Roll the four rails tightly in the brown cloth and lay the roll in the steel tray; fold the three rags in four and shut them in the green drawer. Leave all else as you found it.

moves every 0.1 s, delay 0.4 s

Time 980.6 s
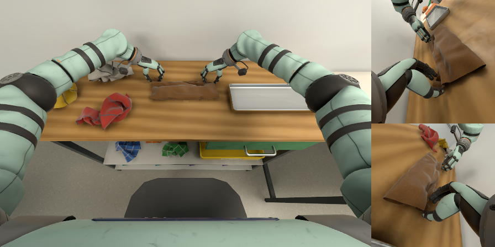C562 R527621365498600500401497517031t512518605i518561605m504561606e583566299 L465620368502600501403502475030t513482604i518439606m503439606e410564299 E500555

Rt501505499m500498499 Lm500502500
Rt501510498i500494499m500497499 Lt500493499i500505499m500503499
Rt501515497i500492498m500496499 Lt500499500i500502500
Rt501514497i500492498m500496499 Lt500495499i500504499m500503499
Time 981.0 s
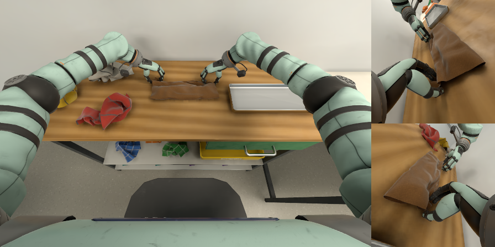C562 R527623365498600501401498517031t512518605i518561605m504561606e582567299 L464622368502600501403502475030t513482604i518439606m503439606e411565299 E500555

Ri500494499m500496499 Lt501492498i500506498m500504499
Ri500496499m500497499 Lt501489497i500508498m500505499
Rt500503499i500497499m500497499 Lt501490497i500507498
Rt500503500i500497500m500497500 Lt499506502i500495502m500498501
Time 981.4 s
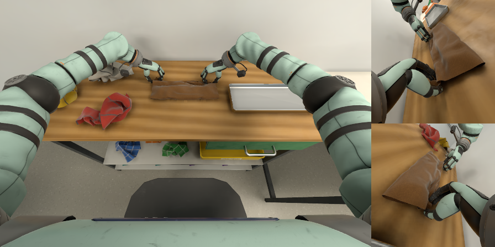C562 R527623365498600500401498517014t513528603i518554604m504557605e582567299 L464622368502600501403502475022t513478604i518444605m503442605e411565299 E500555

Rt500502500 Lt499503502i500497501m500499501
Rt500499501i500500501 Lt500498500i500501500m500502500
Rt500498501 Lt500503501i500498500m500500501
Rt500499501i500499500m500499501 Lt500501501i500499501m500501500
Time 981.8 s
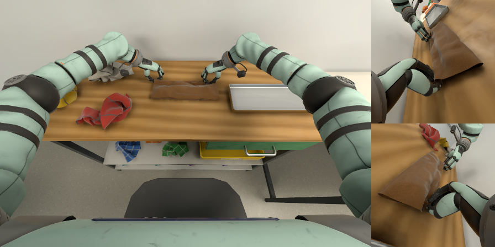C562 R527623365498600500401498517004t514534601i518549603m504553604e582567299 L465622368502600501403502475007t514469602i518451603m503447604e411565299 E500555

Rt500503499i500497499m500497500 Lm500499500
Rt500504499 Lt500495499i500502499m500501499
Rt500502500i500498500 Lt500501500i500499500m500500501
Lt500496499i500502499m500501500
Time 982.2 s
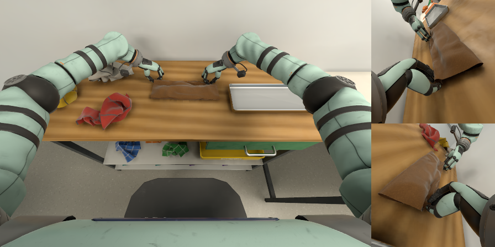C562 R527623365498600500401498517003t514534602i518548604m504551604e582567299 L464622368502600501403502475010t513470603i518449604m503447605e411565299 E500555

Rt500506498i499495499m500498500 Lt500501501i500499501m500501501
Rt501507497i499495498 Lt500498501i500503501m500505500
Ri499494498m500498499 Lt500498501
Ri500494498m500498499 Lt500496500i500505500m500505500
